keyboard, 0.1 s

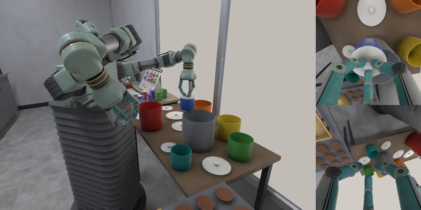R -107 224 505, 33 87 38, 19 -45 87, 28, tips 0 -22 146, 19 11 147, -19 11 147. L 167 294 975, -1 100 -3, 78 3 63, 14, tips 0 14 145, 13 -8 145, -14 -8 145. Base. Camera 589, -1 34 94, 100 3 0

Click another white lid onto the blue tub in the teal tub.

L> a6 s23 z2
